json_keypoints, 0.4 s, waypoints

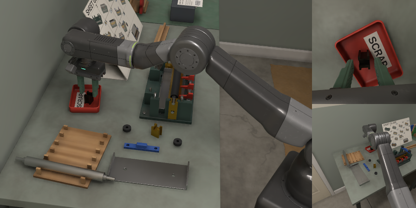R 806 130 50, 0 0 -100, 96 29 0, 38. Base. Camera 2 912 901, 44 -64 -63, -80 -59 5
{"arm": {"points": [806.4, 130.3, 170.2, 778.7, 121.5, 50.2, 833.9, 138.2, 50.1]}, "base": [0.0, 0.0, 0.000]}

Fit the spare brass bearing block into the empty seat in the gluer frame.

{"arm": {"points": [748.7, 127.4, 232.1, 726.2, 108.8, 112.1, 770.8, 145.4, 112.0]}, "base": [0.1, 0.1, 0.000]}
